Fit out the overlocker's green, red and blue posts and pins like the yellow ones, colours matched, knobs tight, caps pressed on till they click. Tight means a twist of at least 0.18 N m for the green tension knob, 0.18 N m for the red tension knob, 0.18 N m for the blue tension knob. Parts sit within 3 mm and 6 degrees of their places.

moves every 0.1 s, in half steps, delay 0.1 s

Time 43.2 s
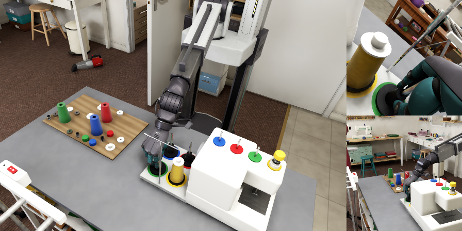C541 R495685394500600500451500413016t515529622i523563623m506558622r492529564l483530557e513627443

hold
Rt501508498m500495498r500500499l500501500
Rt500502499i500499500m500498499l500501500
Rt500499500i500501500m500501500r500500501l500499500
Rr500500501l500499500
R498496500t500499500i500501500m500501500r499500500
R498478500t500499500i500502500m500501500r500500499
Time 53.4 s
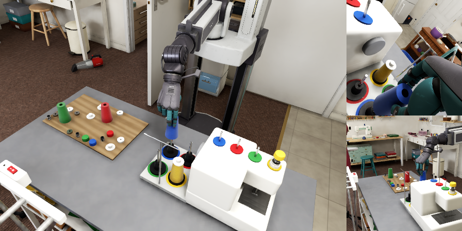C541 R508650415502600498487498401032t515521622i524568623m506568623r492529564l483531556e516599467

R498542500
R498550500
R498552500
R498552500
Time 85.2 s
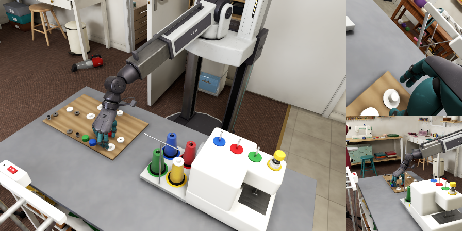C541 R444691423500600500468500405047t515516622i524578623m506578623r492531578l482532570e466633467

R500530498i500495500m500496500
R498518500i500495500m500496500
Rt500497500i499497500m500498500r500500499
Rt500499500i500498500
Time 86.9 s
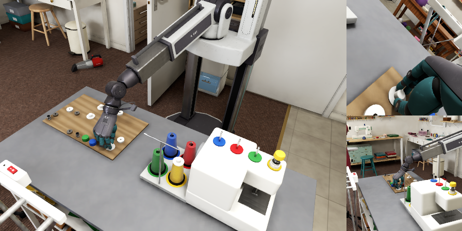C541 R444695423500600500468500405015t515532622i524562623m506561623r492531579l482532571e466636467

Rm500495500
Rm500494500
Rm500497500
Rt500507498i499496499m500499499r500500498l501500499
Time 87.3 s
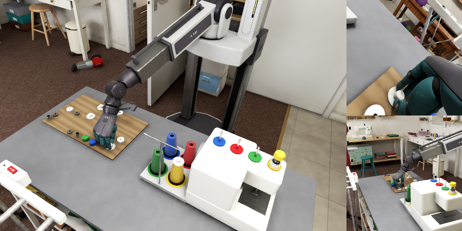C541 R444695423500600500468500405015t515530622i524563623m506557623r492531579l482532571e466636467

Rr500499496l501500497
R500494498t500507498
R500488498t500505499m500497498r500499496l501499497
R498484500i500498500m500496498r500499496l501499496
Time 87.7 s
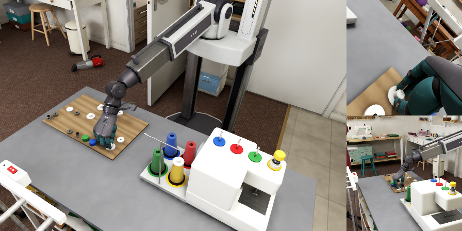C541 R444694423500600500468500405011t515533622i523561622m506558623r492531575l482532568e466635467

R498480500t500506499i500497500m500495498r500499496
R500478500r500499496l501500497
R500478500t500506498r500499496l501500497
R498486500r500499496
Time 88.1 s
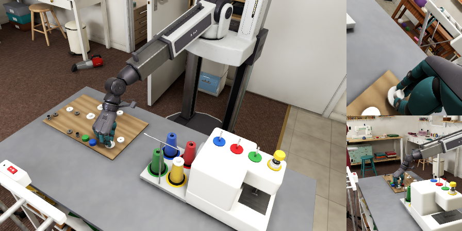C541 R444689423500600500468500405011t515533622i524560622m507557623r492530571l483531563e466631467

R498494500
hold
hold
R512480498500498500500
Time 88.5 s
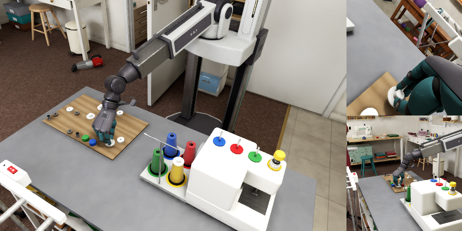C541 R444688423500600500468500405011t515533622i524560622m507557623r492529569l483531561e466631468

R528458495500494500500
R552446495500492500500
R572444491500492500500
R586448491500492498500
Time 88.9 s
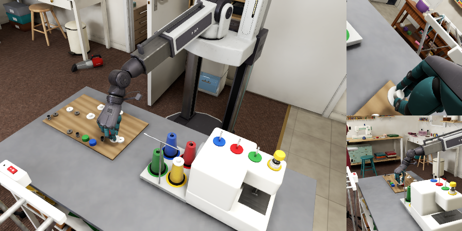C541 R455678422499600500473500404011t515533622i524560622m507557623r492529569l483531561e475622468

R590452490500492498500t501507498r500500498l501500500
R592456490500490498500t501508497i499497499r500500497l501500499
R594458489500490498500t501509497m499495498l501500498
R593460487500490500500i499496499r499500496l500500498
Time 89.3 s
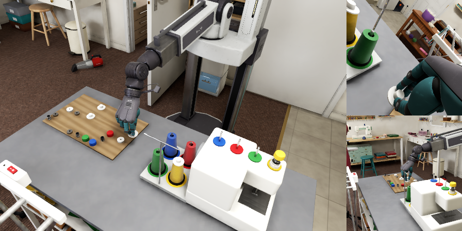C541 R474668420500600500479500402010t516533622i523560622m507557623r492529567l483531560e490613468

R591464488500492500500l500500498
R590466490500492498500r500500497
R588470490500492498500
R584478491500492498500
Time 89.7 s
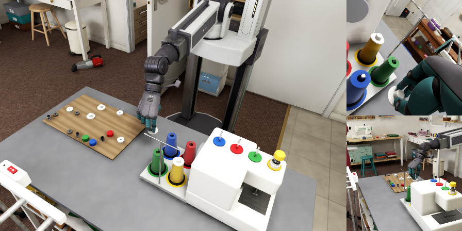C541 R494661417499600500485500401010t516533622i523560622m506556623r492529565l483530557e506607467

R577488490
R559504491
R540516495
R518514499
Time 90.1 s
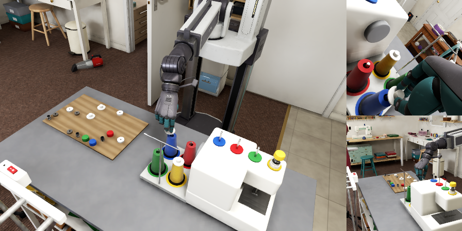C541 R506660416499600500487500401010t516533622i523560622m506556623r492529565l483530557e515606467

R504504499500498498500t499505499i500497500m500497499r499501499
Rl501501502
Rr499501500l501500503
Rt500506498r500500501
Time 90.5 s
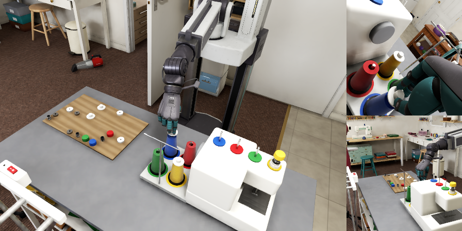C541 R508661416500600500487500401011t515533622i524560622m506557623r492529565l483531558e517607467

hold
hold
R496502501
hold
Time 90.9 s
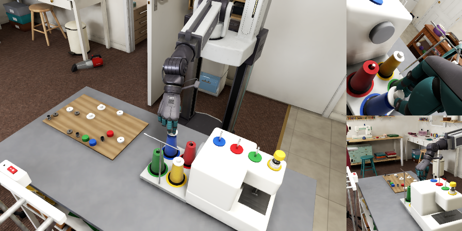C541 R508661416500600500487500401010t515533622i524560622m506557623r492529567l483530559e516607467

R496500499
hold
hold
R498502500
R498506500
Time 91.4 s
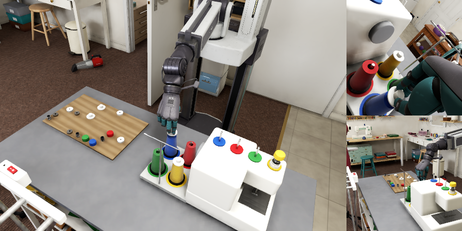C541 R507661416500600500487500401010t515533622i524560622m506557623r492529567l483530559e516608467

R498510500
R498512498
R498514498
R498514500
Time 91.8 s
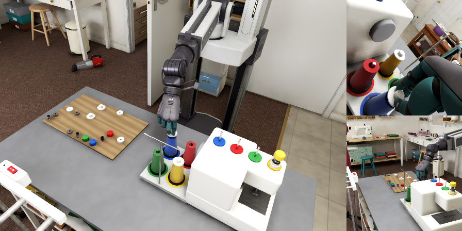C541 R507664416500600499487500401010t515533622i524560622m506557623r492529567l483530559e516610466

hold
R496502501
hold
hold
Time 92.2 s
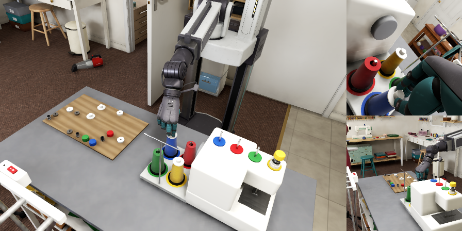C541 R507665416500600499487500401010t515533622i524560622m506557623r492529567l483530559e516610467

R498502500
R498506500t502506498r499500500l501501502
R498510498
R498512498
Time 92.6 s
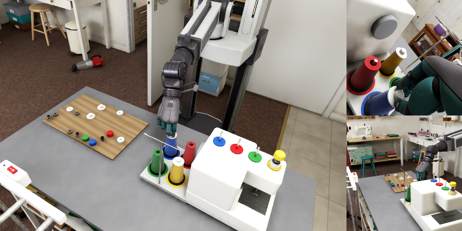C541 R507666416500600499487500401010t515533622i524560622m506557623r492529567l483530559e516611467

R498514500t501507498r500500498l501500501
R498518500t501508498i499497499m500497498r500500497l501500500
R498522500t501509498i499496499m500496498l501500499
R498524498i499496499r500500496l500500498
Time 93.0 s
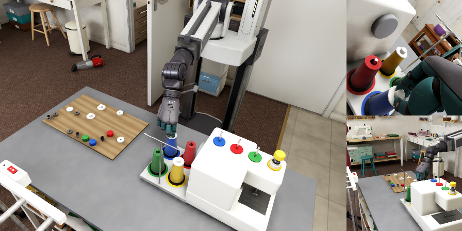C541 R507666416500600499487499401010t516533621i524560622m506556622r492529567l483531560e516612466

R498526498t500509498
R500524498
R500516498
R500508498
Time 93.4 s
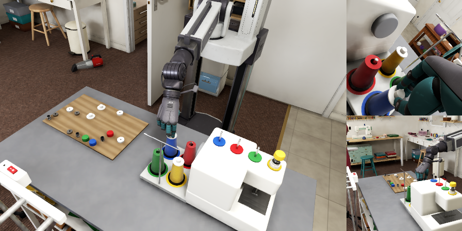C541 R507666416500600500487500401010t516533621i523560622m506556622r492529565l482531558e516612466

R498500498
R498492500
R498492500r500500498l501500499
hold
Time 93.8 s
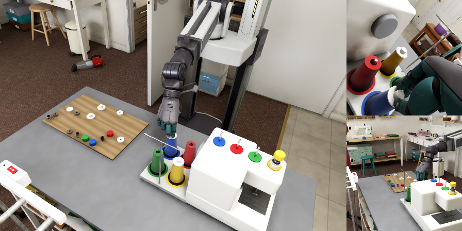C541 R507666416500600500487500401010t515533622i523560622m506556622r492529565l482531558e516611466

Rl501500500
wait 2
R498500500
R498504500
R498508500
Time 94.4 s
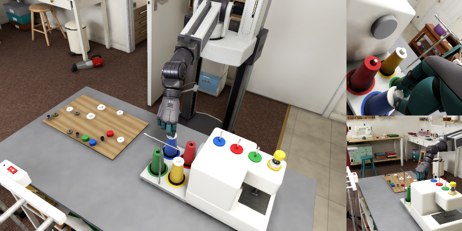C541 R507666416500600499487499401010t515533622i523560622m506556622r492529564l483531556e516611467

R498512500t501506498i500498500m500498500r499500500l501500501
R498516498t501507497i500497499m500498499l501500503
R498522498t501508497
R500526498i499496499m500497499l501500502
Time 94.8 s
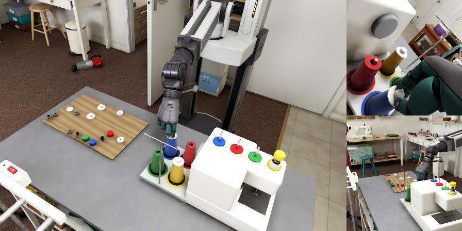C541 R507666416500600499487499401010t516533621i524561622m506556622r492529564l483531558e516612466

R500530498502500502500m500497499l501500500
R500530498
Rr500500498
R500524498
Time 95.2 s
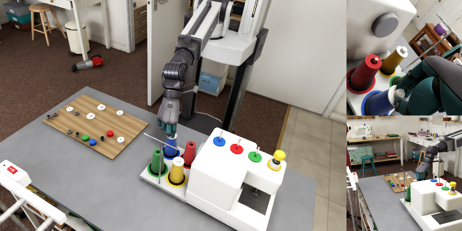C541 R507666416499600500487500401010t516533620i524561622m506555622r492529565l483530557e516612466

R500516500
R500510500
R500504500
R500498500
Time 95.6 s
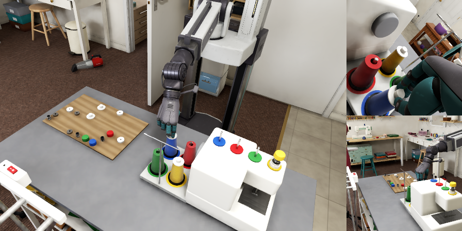C541 R507666416500600501487500401010t516533621i524561622m506555622r492529564l483530557e516611466

R498492500t500509498l501501500
hold
hold
hold
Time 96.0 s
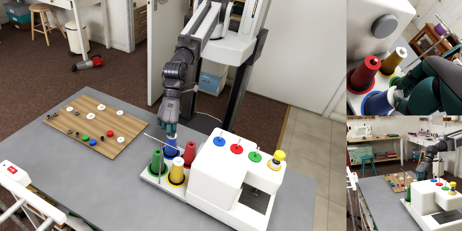C541 R507665416500600500487500401010t515533622i524561623m506556622r492529564l483531557e516611466

Rt500504499i500498500m500498499
Rt500500499i500499500m500499500r500500501l500499500
Rt500499500i500501500m500501500r500500501l500499500
R498494500m500501500r500500499l501500500
R494478503500502498500t500499500i500502500m500502500r500500499l500501500
R485462509500506498500t500499500i500502500
R458468524500512500500t500495500i500506500m500507500r500500503l500500504
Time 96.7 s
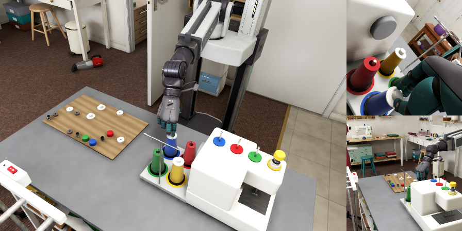C541 R507662416500600500486500401013t515532622i524562623m506558623r492529564l483531556e516607467

R428486539500518500500t500492500i500510500m500512500l500500505
R411500549500522500500t500490500i500512500m500514500r499501509l500500509
R406510552500524500500t500490500i500512500m500513500
R406516554500524500500i500507500l500501507
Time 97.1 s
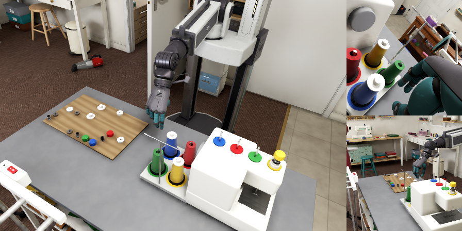C541 R492659425500600500473500404034t515523622i524574623m506571623r492529571l482531563e506606475

R406518554500524502500i500503500r500501503l500501506
R406522552502524502500i500499500r500501503l500501504
R408524551502524500500r500501503
R406524552500526502500l500501502
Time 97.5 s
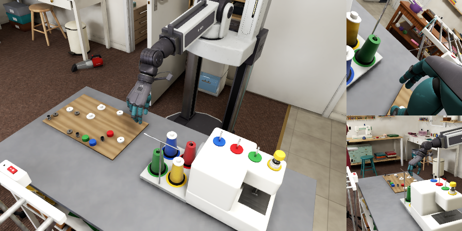C541 R475663434500600500459500409044t515518622i524578623m506577623r492530576l482531569e497608481

R406524554500526502500
R408526553502524502500
R408526551502524502500
R406526552500524502500
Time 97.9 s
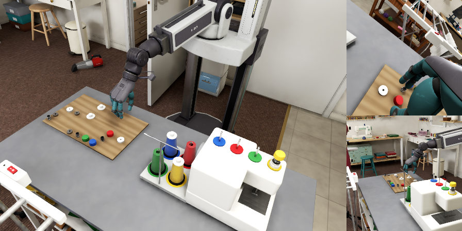C541 R454668447501600500441500419044t515518622i524577623m506577623r492531578l481532570e482613489

R406526552500524500500
R408526551500524500500
R408526551502526502500
R408526551502526502500
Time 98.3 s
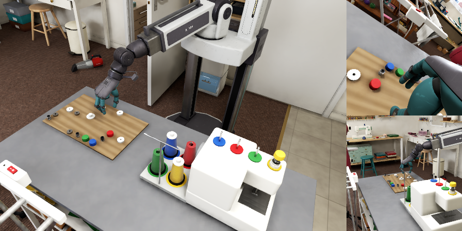C541 R435673458501600499428500430044t515518622i524577623m506577623r492531578l481532570e469618495

R410528551500524502500
R417538546500522502500
R430546539502518502500
R454550525502512502500
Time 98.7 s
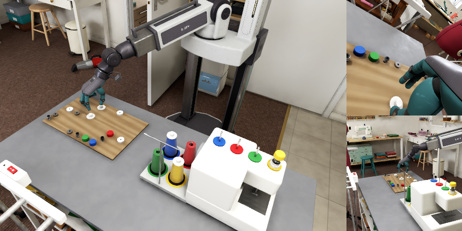C541 R419679467500600499418500442044t515518622i524577623m506577623r492531578l481532570e459622499

R477548510
R492530503
hold
hold
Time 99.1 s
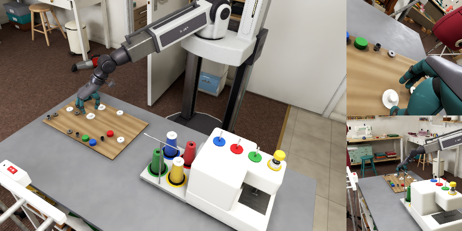C541 R412688471500600500415500447044t515518622i524577623m506577623r492531578l481532570e454630501

R500502498
hold
hold
R500500498
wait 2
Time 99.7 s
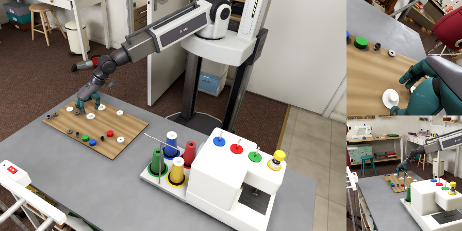C541 R412688471500600500415500447044t515518622i524577623m506577623r492531578l481532570e454630500

hold
R500516498t500503500i500496500m500497500
R497530496t500505500i500494500m500495500
R497532496m500495500
R500526498t500504500
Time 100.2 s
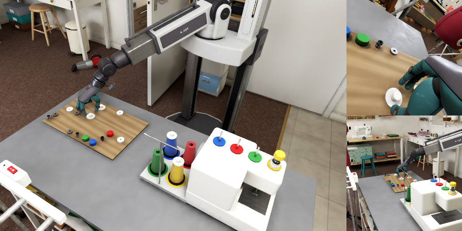C541 R412693470500600500415500447036t515522622i524572623m506572623r492531578l481532570e454634500

R500518500i500497500r500500499l501500500
Rt500499500i500499500r499500500
Rt500501500m500499500
Ri500501500m500499500
Rm499500500
Rm500501500
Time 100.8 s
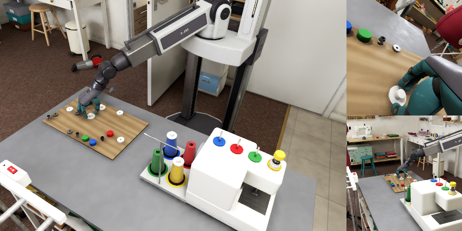C541 R412695470500600500415500447032t515524622i524571623m506571623r491531578l482532570e454636500

Rt500503500i500496500m500497500
Rt500505500i500494500m500495500
Ri500494500m500495500
Rt499504500i500494499m500495500
Rt499504500i500494499m500495500
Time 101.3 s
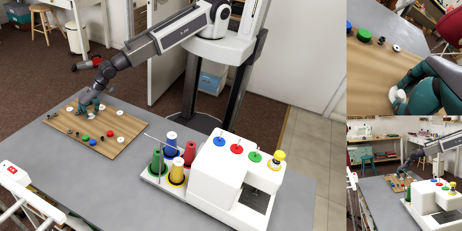C541 R412695470500600500415500447021t515529622i524564623m506565623r491531578l482532570e454636500

Rt500504500i500495499m500495500
Rt500504500i500498500m500495500
Rt500504500i500499500m500495500
Rt500499500i500504501m500495500
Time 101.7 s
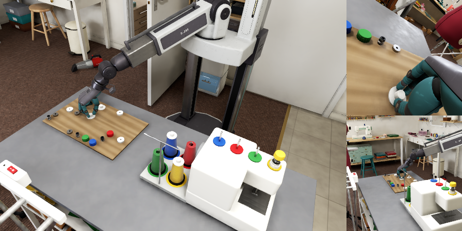C541 R412695470500600500415500447013t515532622i524561622m506560623r491531578l482532570e454636500

Rt500502499i500501500m500499499
Rt501507497i499498499m500498498r501500498l501500499
Rt501507498m500499499r501499496l502499496
R500498498t500504499i500499500
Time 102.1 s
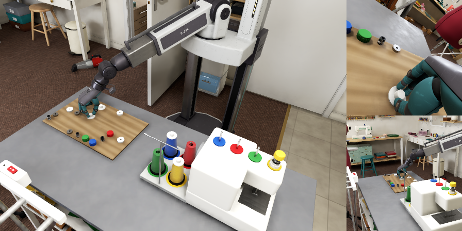C541 R412695470500600500415500447012t515533621i524561622m506559623r491531578l482532570e454636500

R500492498t500504499i500499500r500499496l501499496
R500486500i500498500m500497499r500499496l501500497
R498482500t500505498i499497499m500496498r500499496l501500497
R498478500r500499496l501500497
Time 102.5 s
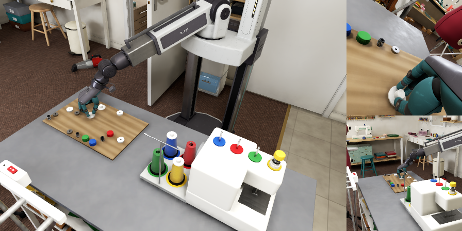C541 R412692470500600500415500447012t515534621i524561623m506559623r492530572l483531564e454633500

R500476498r500499496l501500497
R500480498t500506499r500499496
Ri500498500
Rr500500497l500500499
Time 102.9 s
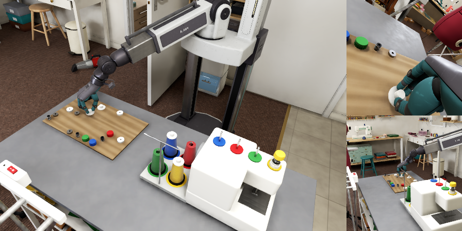C541 R412688470500600500415500447011t515533622i523561622m506559622r492529569l483531561e454630500

hold
Ri500497499
R506486497500496500500r500500498l501500499
R515462491500492500500
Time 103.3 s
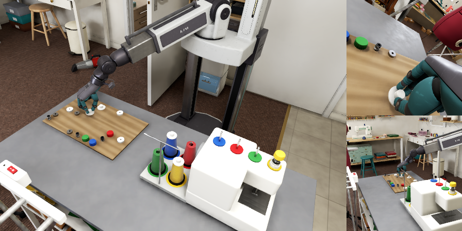C541 R413687470500600500416500446011t515534622i524561622m506559622r492529567l483531559e454629500

R535440479500486500500t500507498m500496499r499500497
R557430465500482498500
R573432456500480498500t500508497
R581438453500478500500i499497499m499495498r500501497l501500499
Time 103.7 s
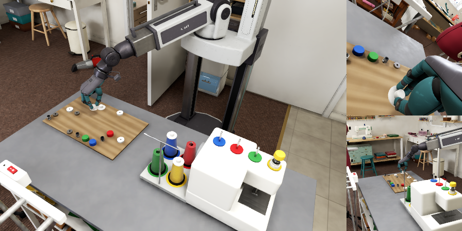C541 R423674464500600500423500436011t515534622i524561622m507559623r492529566l483531558e462618498

R586444450500478500500
R592452447500478498500
R596462444500478498500i499496500m500495498
R596470444500478498500
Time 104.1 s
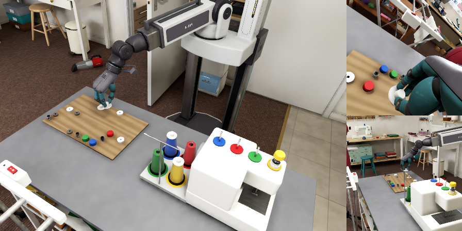C541 R443663453499600501434500425010t515535621i524561622m506559623r492529564l483531557e477609492

R597474442498478498500
R597478442498478498500
R599482441500478498500
R599486441500478498500
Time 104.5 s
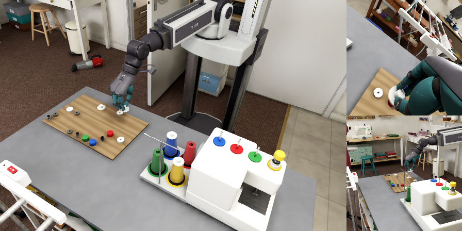C541 R463658441499600500447500415010t515534621i523560622m506559623r492529564l483531557e491605485

R599490441500478498500
R599492441500478498500
R597494442500480498500
R597496442500480498500
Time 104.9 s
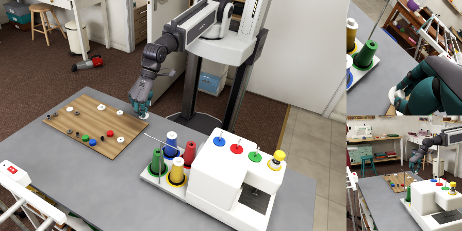C541 R482656431499600501459500409010t515534621i523560622m506559623r492529564l483531557e501603479

R597498442498478498500
R596498444498478498500
R592500445500480498500
R588502448500482498500
